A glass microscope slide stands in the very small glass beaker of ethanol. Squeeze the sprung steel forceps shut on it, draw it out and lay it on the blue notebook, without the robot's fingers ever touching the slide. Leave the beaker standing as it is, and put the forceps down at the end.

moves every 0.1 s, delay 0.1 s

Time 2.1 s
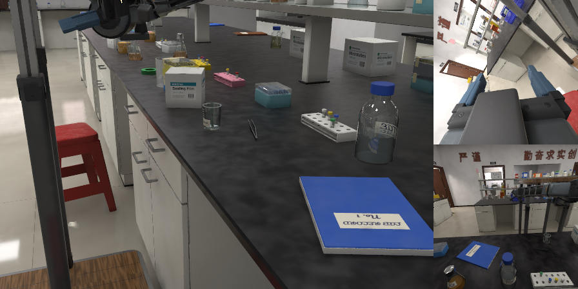C520 R438506453421517442466567566094e522484568

R587516484509458511500e500504551
R591527496512459509500e497504550
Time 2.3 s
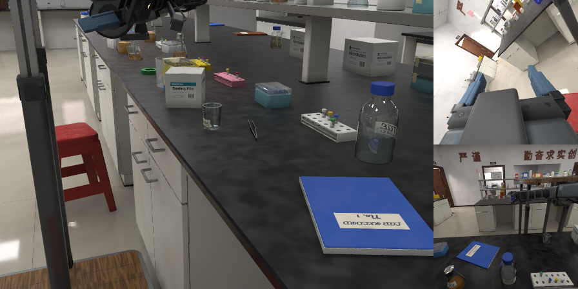C520 R452508450436516425447562558094e522485578

R590537510515461507500e494504548
R586544523517463506500
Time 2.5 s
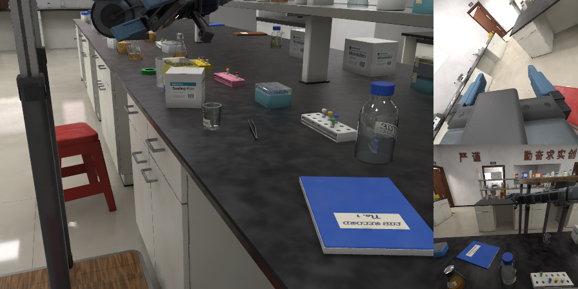C520 R472515450459520411428552545094e521486589

R577549535520466505500e490502543
R567551545521469505500e488501539
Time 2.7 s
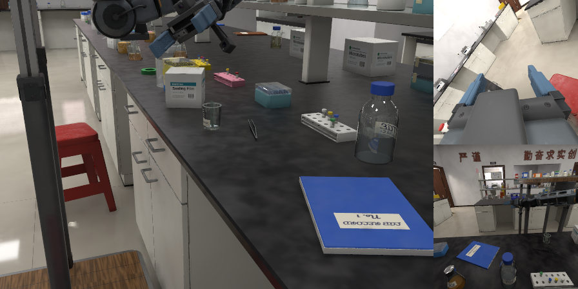C520 R490525457483531407415543530094e519487598

R555551552522473505500e488501536
R543548556522477505500e487500532
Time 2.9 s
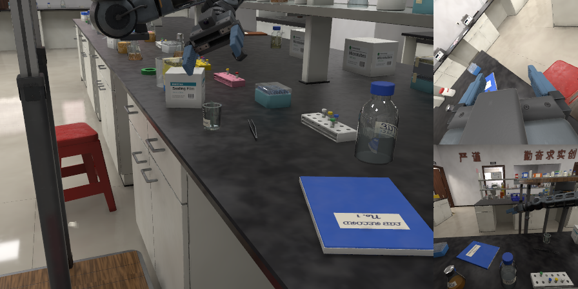C520 R504537467501546411408536517094e517487606

R531544556521481505500e488501528
R521539554519484506500e488500524
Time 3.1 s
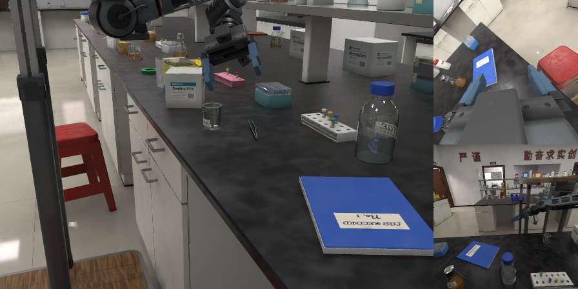C520 R512548480512560421405530508094e514488613

R513532549517487506500e489499521
R507526543515490505500e490498517
